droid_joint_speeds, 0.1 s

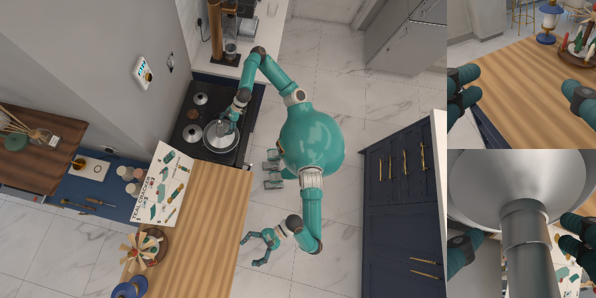R joints 133 74 -77 119 96 -69 -37, 498 -75 1088, 45 32 -83, -47 88 9, 70, tips 0 -44 145, 12 43 147, -12 43 147. L joints 11 70 66 135 -132 96 -52, 400 559 1159, 81 49 -32, 52 -86 -1, 74, tips 0 46 146, 12 -45 146, -12 -45 147. Torso joints 403. Base. Camera 482 417 2135, 2 -33 -95, -100 2 -3

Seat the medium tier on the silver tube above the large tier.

[0.01, 0.34, 0.11, 0.14, 0.25, -0.17, -0.16, 0.43, 0.000, 0.000, 0.000, 0.000, 0.000, 0.000, 0.000, 0.000, 0.000, 0.00, 0.00, 0.00, 0.00, 0.00, 0.00, 0.00, 0.41, 0.000, 0.000, 0.000, 0.000, 0.000, 0.000, 0.000, 0.000, 0.000, 0.000, 0.000, 0.000, 0.00]
